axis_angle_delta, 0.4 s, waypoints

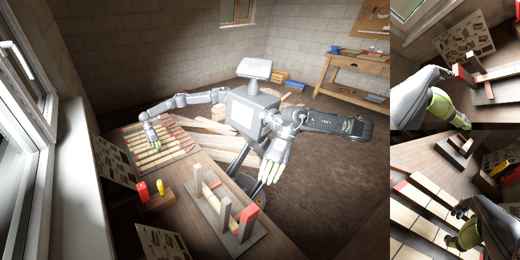R 560 -317 83, 0 0 -100, 8 100 0, 44, tips 15 17 124, 24 76 125, 6 76 125, -10 41 66, -21 39 60. L 387 383 360, -1 0 -100, -97 -26 1, 96, tips 15 12 123, 21 -106 124, 4 -106 125, -13 -107 122, -28 -104 102. Base. Camera 874 605 896, -46 -66 -59, -81 59 -3

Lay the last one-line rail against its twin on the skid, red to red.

right position: -0.1 0.0 0.0; rotation: 0.82 -0.55 0.15 0.1; gripper: 4.4; thumb: 0.0 0.0 0.0; index: 0.0 0.0 0.0; middle: 0.0 0.0 0.0; ring: 0.0 0.0 -0.1; little: 0.0 0.0 0.0
left position: -0.1 -0.1 0.1
base: -1.0 -11.5 0.0
